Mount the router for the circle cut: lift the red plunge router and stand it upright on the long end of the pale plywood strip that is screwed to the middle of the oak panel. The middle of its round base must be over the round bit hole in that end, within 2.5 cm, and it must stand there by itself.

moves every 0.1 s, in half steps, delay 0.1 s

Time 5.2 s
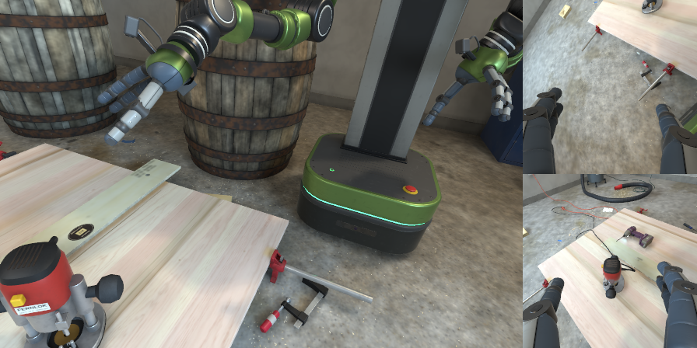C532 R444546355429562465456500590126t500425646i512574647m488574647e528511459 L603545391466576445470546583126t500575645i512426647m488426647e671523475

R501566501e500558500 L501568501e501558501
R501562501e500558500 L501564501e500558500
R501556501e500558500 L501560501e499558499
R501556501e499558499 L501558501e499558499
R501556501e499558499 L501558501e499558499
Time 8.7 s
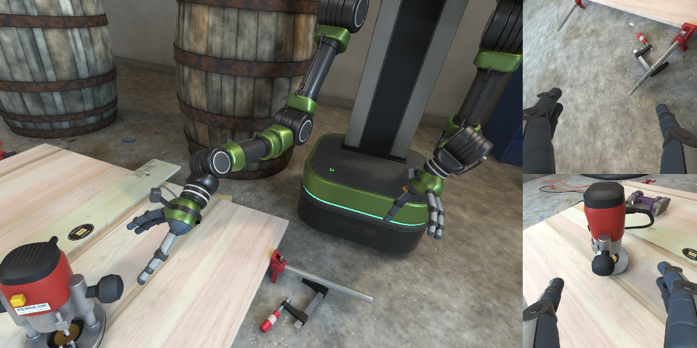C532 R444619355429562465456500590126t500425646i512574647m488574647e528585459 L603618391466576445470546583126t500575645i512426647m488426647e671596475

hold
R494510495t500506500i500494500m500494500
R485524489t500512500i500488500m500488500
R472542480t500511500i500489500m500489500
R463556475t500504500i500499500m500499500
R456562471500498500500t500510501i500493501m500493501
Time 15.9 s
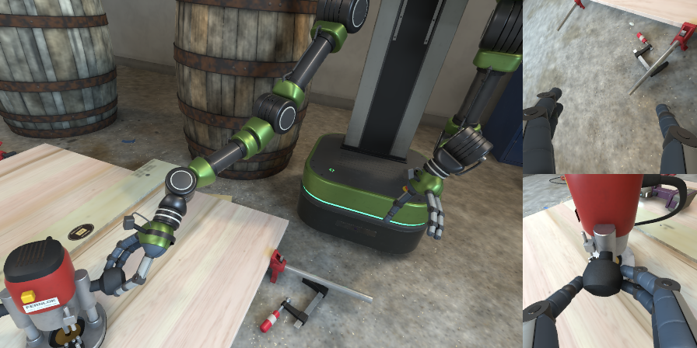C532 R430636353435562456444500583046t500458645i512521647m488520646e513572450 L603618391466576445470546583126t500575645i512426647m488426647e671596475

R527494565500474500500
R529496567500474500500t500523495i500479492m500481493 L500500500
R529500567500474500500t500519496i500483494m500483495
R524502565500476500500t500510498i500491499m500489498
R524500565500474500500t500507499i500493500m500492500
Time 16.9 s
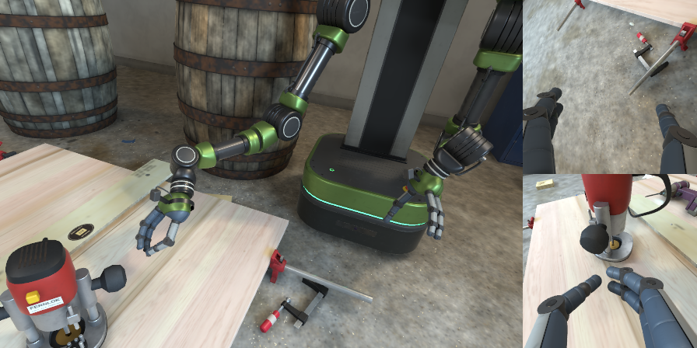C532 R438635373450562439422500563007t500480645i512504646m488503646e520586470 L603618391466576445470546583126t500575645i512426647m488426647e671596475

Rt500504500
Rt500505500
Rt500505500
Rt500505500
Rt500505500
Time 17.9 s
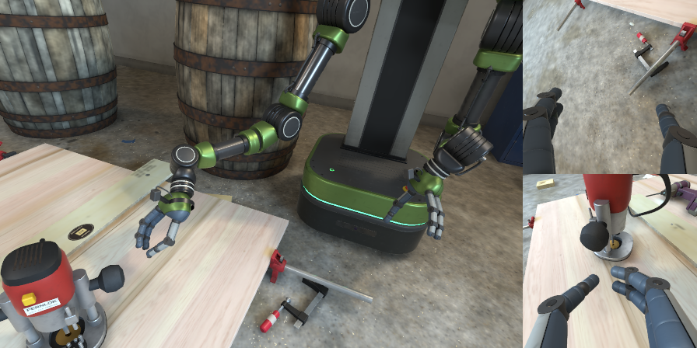C532 R439635373451562439422500563022t500472648i512511646m488510645e520586470 L603618391466576445470546583126t500575645i512426647m488426647e671596475

Rt500475499i500510501m500511501
Rt500478499i500510501m500509501
Rt500484498
Rt500487498i500504500
Rt500489498
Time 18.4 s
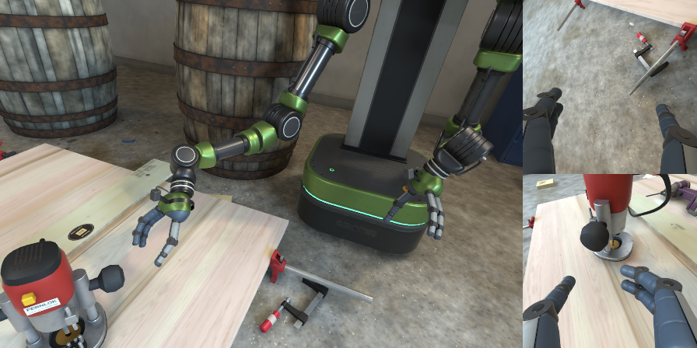C532 R439635373451562439422500563067t500439648i512524647m488523646e520586470 L603618391466576445470546583126t500575645i512426647m488426647e671596475

Rt500491499
Rt500492498
Rt500494499
hold
hold
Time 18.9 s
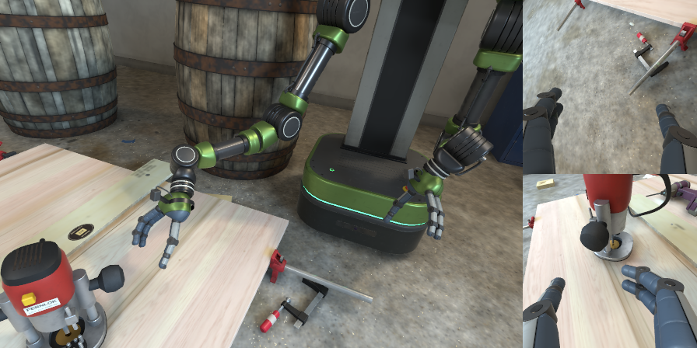C532 R439635373451562439422500563082t500425646i512525647m488524646e520586470 L603618391466576445470546583126t500575645i512426647m488426647e671596475

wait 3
R500498500
hold
hold
R500496494499504501500
R498494487499510501500
R497488473497522503500
R494482462496532504500
R492478452493542507500
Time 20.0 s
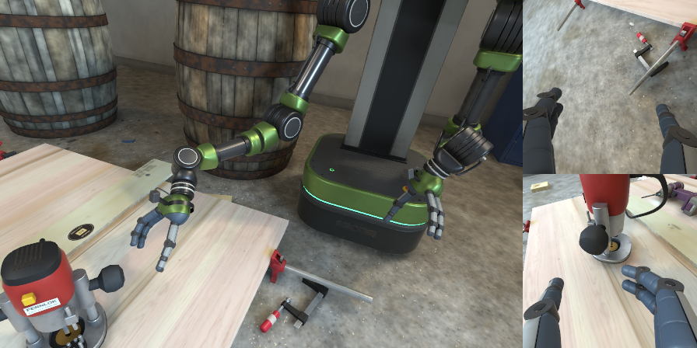C532 R438634371446561442427500568083t500425646i512525647m488524647e521586469 L603618391466576445470546583126t500575645i512426647m488426647e671596475

R489476447495546509500
R486482447493548510500
R481490450493544507500
R470506456495532506500
R459520462496520504500
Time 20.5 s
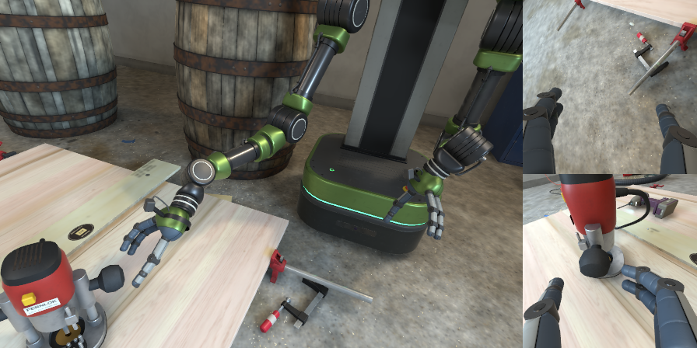C532 R434632361428556459450500587083t500425646i512525647m488524647e524585463 L603618391466576445470546583126t500575645i512426647m488426647e671596475

R453526471
R455528475
R462524482
R468520487
R478514491
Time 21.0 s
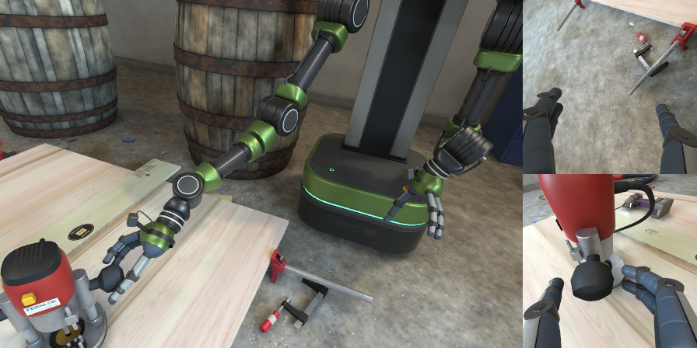C532 R426637355425554463455500590083t500425646i512525647m488524647e515574452 L603618391466576445470546583126t500575645i512426647m488426647e671596475

R484508496
R491502498
hold
hold
hold
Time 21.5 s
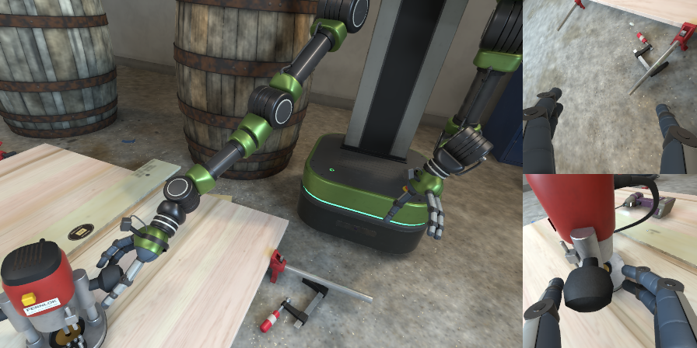C532 R423639354425554463455500590083t500425646i512525647m488524647e509566446 L603618391466576445470546583126t500575645i512426647m488426647e671596475

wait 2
Rt500499498i500491501m500490500
Rt500501499i500484495m500484495
Rt500518506i500484495m500484495
Rt500525507i500485494m500485494
Rt500525506i500485493m500486493
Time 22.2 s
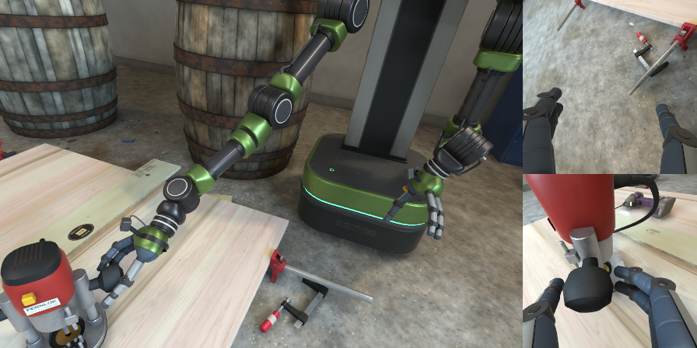C532 R423639354425554463456500590066t500428646i512512644m488511643e509566446 L603618391466576445470546583126t500575645i512426647m488426647e671596475

Rt500526503i500486492m500486492
Rt500526502
Rt500526502i500486493
Rt500526501
Rt500526500m500485492
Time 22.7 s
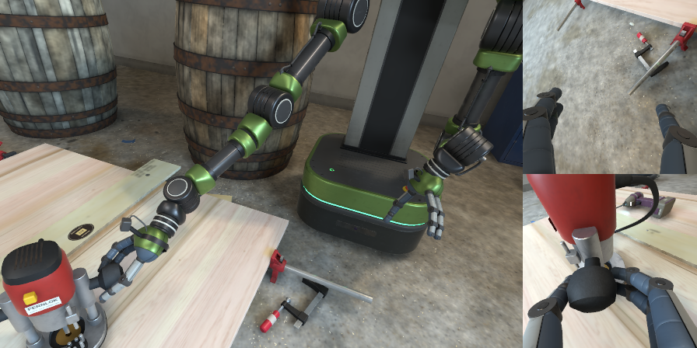C532 R423639354425554463456500590048t500443650i512509643m488508642e509566446 L603618391466576445470546583126t500575645i512426647m488426647e671596475

Rt500526500
Rt500525500i500484492
hold
hold
R503496503
R504496504
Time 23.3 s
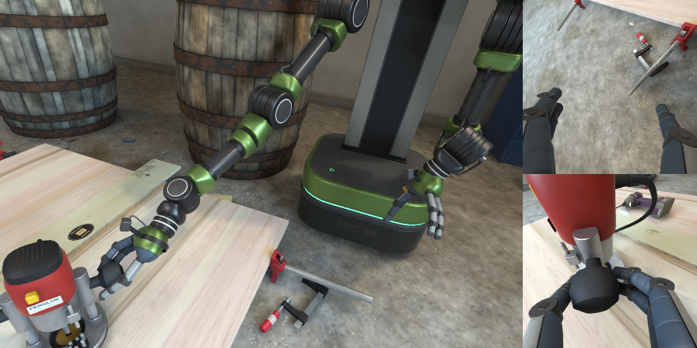C532 R423639354424554463456500590044t500449651i512512643m488510643e509566446 L603618391466576445470546583126t500575645i512426647m488426647e671596475

R507492507499496499500
R509490511499494499500
R511486515499490499500
R514484521499486501500
R517488529499484501500
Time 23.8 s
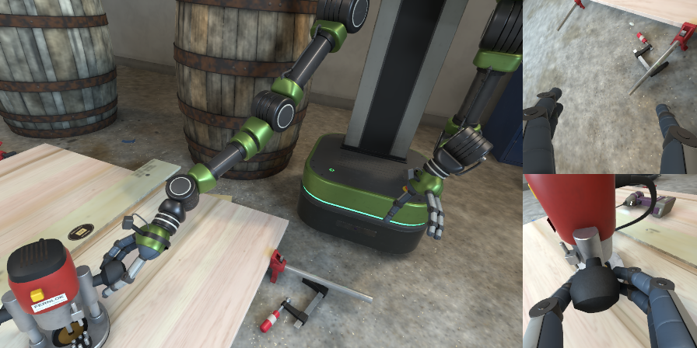C532 R424639356426555462454500589044t500450651i512512644m488511644e511570449 L603618391466576445470546583126t500575645i512426647m488426647e671596475

R519490536499480499500
R519488542499476499500
R518488546499474499500
R518490549497472500500
R515490552497472500500
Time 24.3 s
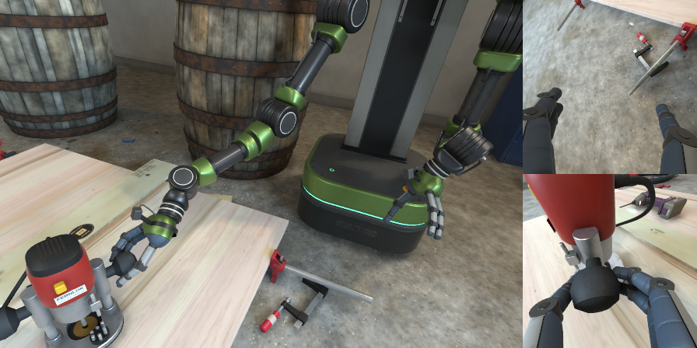C532 R427638363431555452442499582044t500450651i512512644m488511644e515578458 L603618391466576445470546583126t500575645i512426647m488426647e671596475

R512490552497470500500
R510490552499470499500
R507488552499470499500
R507490552497470497500
R503490554497470497500
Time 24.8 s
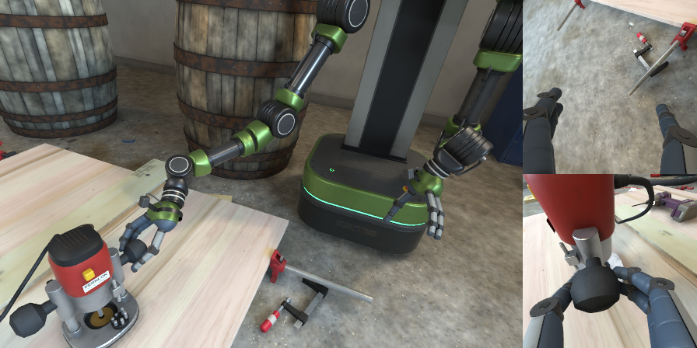C532 R429639372442555440428499569043t500451651i512512644m488511644e515582466 L603618391466576445470546583126t500575645i512426647m488426647e671596475

R500490551497472497500
R498490547499474499500
R498488541499476499500
R496490534499480499500
R497490527499482499500
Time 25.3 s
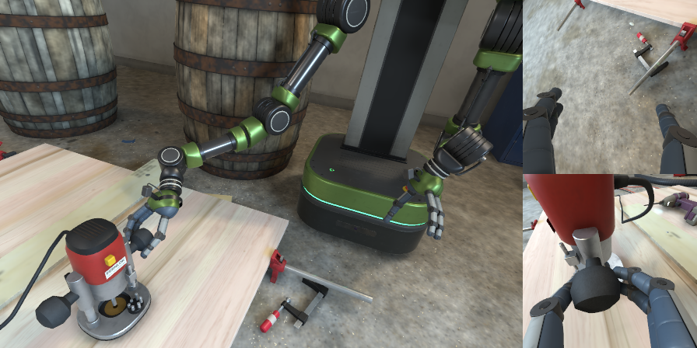C532 R429638380453554431417499556043t500452651i512512644m488511644e512582471 L603618391466576445470546583126t500575645i512426647m488426647e671596475

R497490521
R499488516499490499500
hold
hold
hold
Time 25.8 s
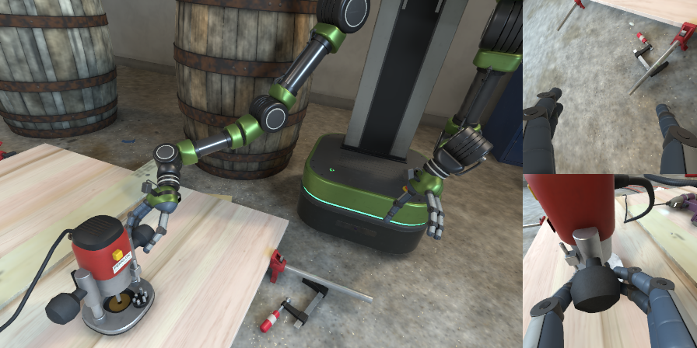C532 R428639383458554428413499550043t500452651i512512644m488511644e509580472 L603618391466576445470546583126t500575645i512426647m488426647e671596475

hold
R500492503t500511501i500490496m500490496
R500496500t500499500i500499500m500499500
R500498500t500499500i500501500m500501500
R500500500t500498501i500503500m500503500
Rt500498501i500504500m500504500
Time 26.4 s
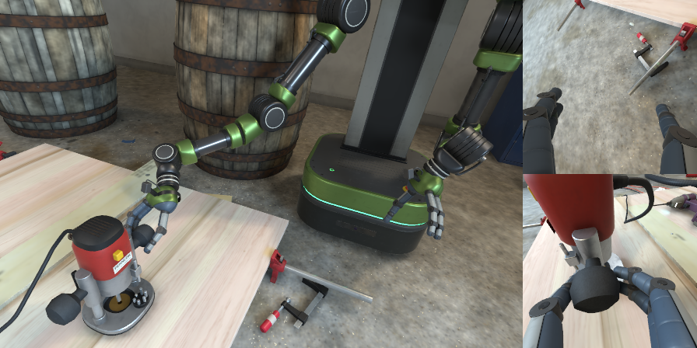C532 R428639383458554427413499549047t500449651i512514645m488512645e508580471 L603618391466576445470546583126t500575645i512426647m488426647e671596475

Rt500491500i500514501m500514501
Rt500483497i500531502m500527503
Rt500478494i500535503m500540503
R501494501t500486495i500537501m500539501
R504490504i500525499m500527499
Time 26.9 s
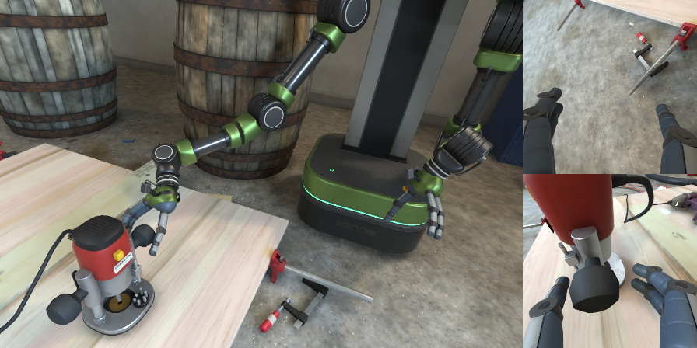C532 R428639383459554427413500549100t500428648i512545648m488545649e507579471 L603618391466576445470546583126t500575645i512426647m488426647e671596475

R508484510m500514498
R511476515i500506499
R512468522500502500500
R515458528
R521448533500508500500
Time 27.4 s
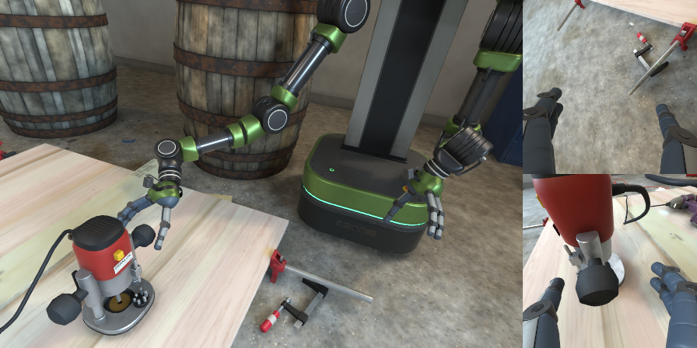C532 R429635386458554427413500550122t500425646i512565647m488565647e510582473 L603618391466576445470546583126t500575645i512426647m488426647e671596475

R524438536501516499500
R527434530501526496500t500501500
R526430519503534494500t500503500
R524430500503542494500t500505500
R523432483503546494500t500506500
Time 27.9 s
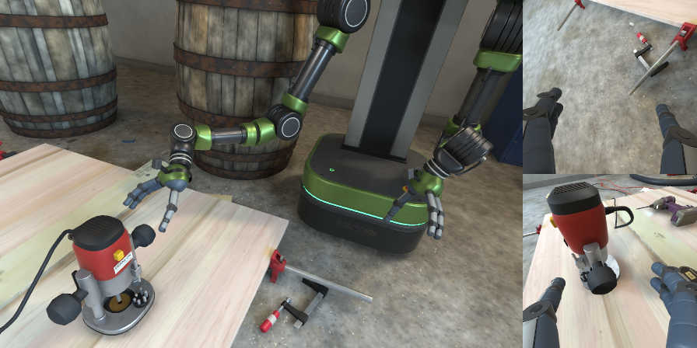C532 R434624391450557435421501561121t500428646i512565647m488565647e522590479 L603618391466576445470546583126t500575645i512426647m488426647e671596475

R520434472501548493500t500505499
R518436465502550491500
R518438462502550491500
R517440461502550491500
R515444460501550493500
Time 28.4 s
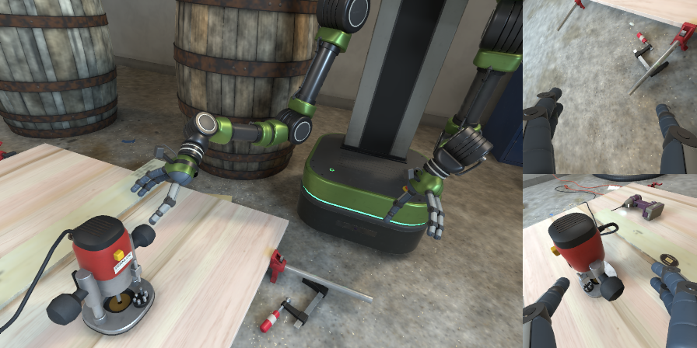C532 R437613387436561453443503582114t500434645i512565647m488565647e531592478 L603618391466576445470546583126t500575645i512426647m488426647e671596475

R514446458501550493500
R512448454503550494500
R509452449504550493500
R506454443504550493500
R504458436502550491500
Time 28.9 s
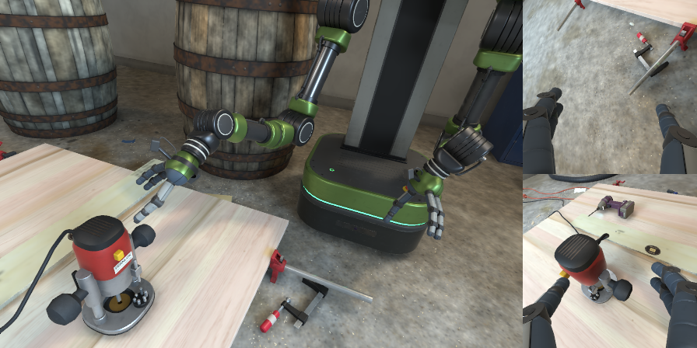C532 R439602378427566481477502597115t500434645i512565647m488565647e531590469 L603618391466576445470546583126t500575645i512426647m488426647e671596475

R501460431501548493500
R499462426503544494500
R498466428503536494500
R500468432501528496500
R500472441500520497500
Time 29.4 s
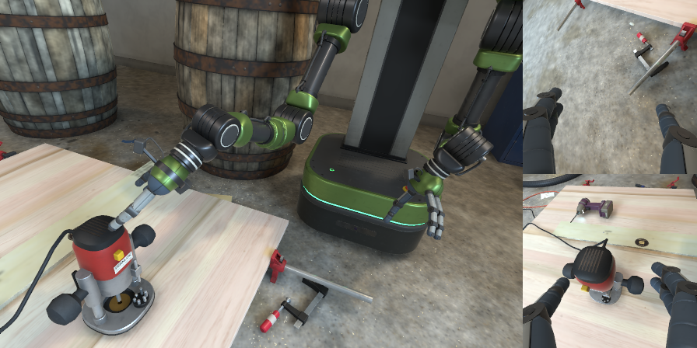C532 R439596364428570504507501600115t500434645i512565647m488565647e526580451 L603618391466576445470546583126t500575645i512426647m488426647e671596475

R501476452
R500482465500506500500
R500488476
R501492487
hold
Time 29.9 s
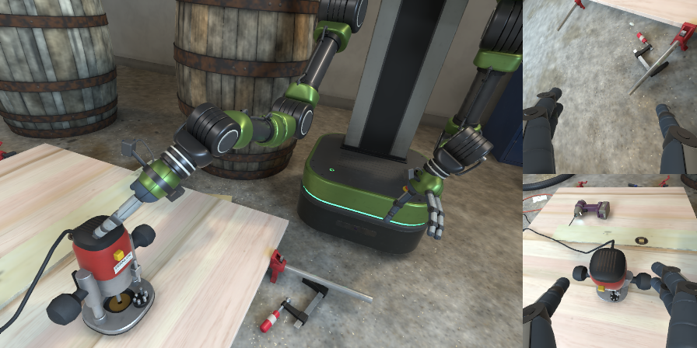C532 R439592356429570509514500599115t500434645i512565647m488565647e524571441 L603618391466576445470546583126t500575645i512426647m488426647e671596475

hold
hold
R487518499500504500500
R472538499501508501500
R453562501501510501500
R442576504501508501500
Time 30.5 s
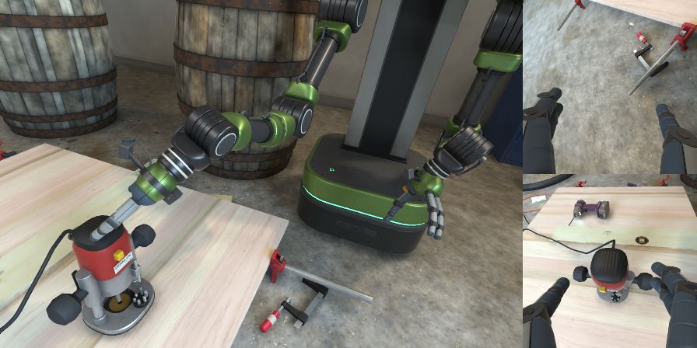C532 R437594356429570511515500599115t500434645i512565647m488565647e523570440 L603618391466576445470546583126t500575645i512426647m488426647e671596475

R439576507
R444570508
R457552509
R469536507
hold
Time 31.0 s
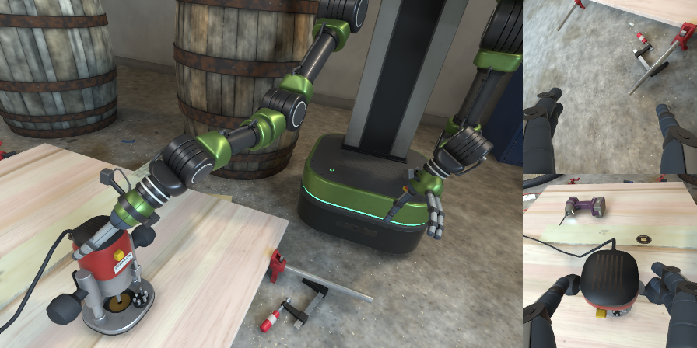C532 R426608357430570514519499598115t500434645i512565647m488565647e517564438 L603618391466576445470546583126t500575645i512426647m488426647e671596475

R492508503
hold
hold
hold
Rt500505500i500496500m500496500
Rt500506500i500495500m500495500
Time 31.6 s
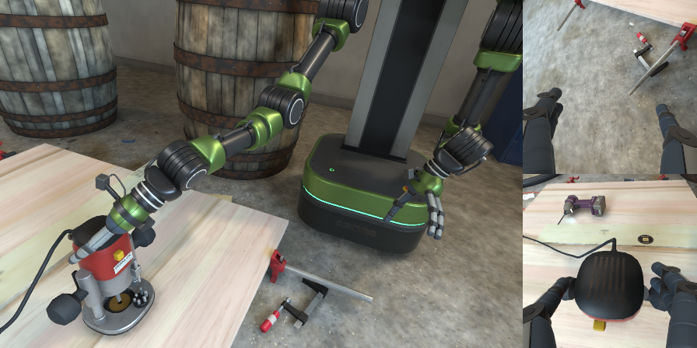C532 R424611357430570514519500598115t500434645i512565647m488565647e515563437 L603618391466576445470546583126t500575645i512426647m488426647e671596475

Rt500506500i500495500m500495500
Rt500506500i500495500m500495500
Rt500506500i500495500m500495500
Rt500506500i500495500m500495500
Rt500506500i500495500m500495500
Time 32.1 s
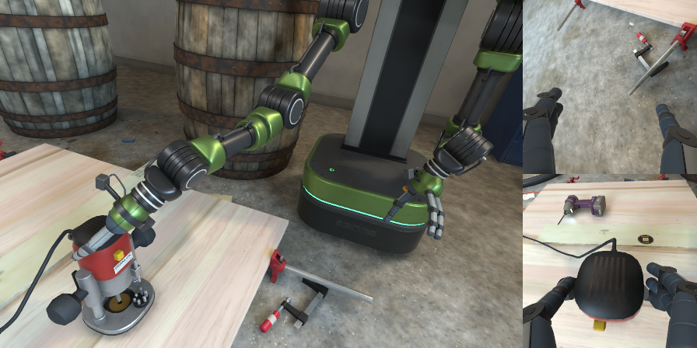C532 R424611357429570514519500598098t500443645i512558647m488558647e515563437 L603618391466576445470546583126t500575645i512426647m488426647e671596475

Rt500506500i500495500m500495500
Rt500506500i500495500m500495500
Rt500506500i500495500m500495500
Rt500501500i500495500m500499500
Ri500495500
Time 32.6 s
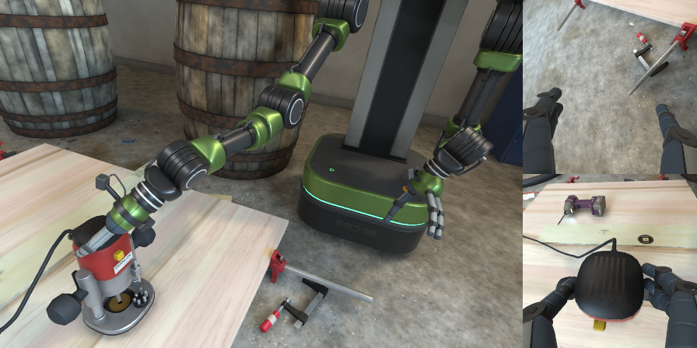C532 R424611357429570514519500598085t500450645i512551647m488553646e515563437 L603618391466576445470546583126t500575645i512426647m488426647e671596475

Ri500495500
Ri500495500
Ri500499500
Rt500508500i500496500m500494500
Rt500515500i500491500m500489501
Rt500519499i500487499m500486500
hold
R500498503500494500500t500518499i500486499m500485500
R500498503500484500500
R502498504500466500500
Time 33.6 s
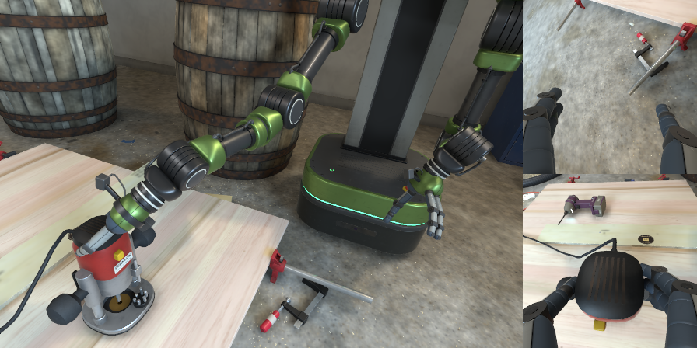C532 R424611357429570513518500598080t500451645i512546646m488552646e515563438 L603618391466576445470546583126t500575645i512426647m488426647e671596475

R500498506500448500500
R499498507500434500500
R499498507500428500500
R497498506499424501500
R499498504499422501500
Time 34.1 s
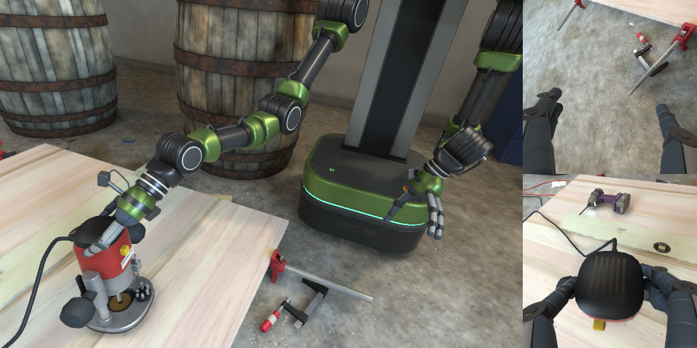C532 R424611357429570494491499600080t500451645i512546646m488551646e516571447 L603618391466576445470546583126t500575645i512426647m488426647e671596475

R497498503499420501500
R497498503499420501500
R497498503500418500500
R497498503500420500500
R497498503500426500500
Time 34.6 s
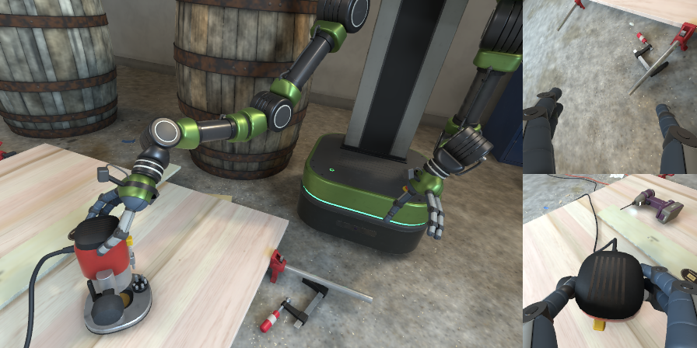C532 R423611357442569457439499580080t500451645i512546646m488552646e509571454 L603618391466576445470546583126t500575645i512426647m488426647e671596475

R497498503499434499500
R500498503500448500500
R500496503500462500500
hold
hold
